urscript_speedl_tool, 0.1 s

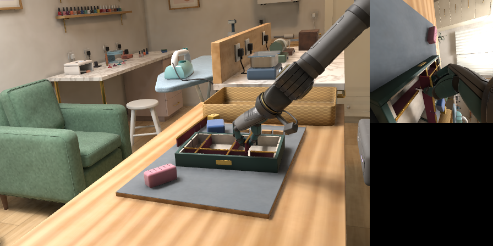R 132 333 900, 10 85 52, -98 1 19, 0, tips 14 34 104, 18 47 105, 3 45 106. Base. Camera 409, -2 29 96, 100 8 0

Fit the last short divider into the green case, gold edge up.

speedl(in_tool([0.005, 0.003, 0.018, 0.02, -0.14, -0.01]), a=5)
rq_move(255)
set_thumb([0.000, 0.000, 0.000])
set_index([0.000, 0.000, 0.000])
set_middle([0.000, 0.000, 0.000])
set_base([0.000, 0.000, 0.00])
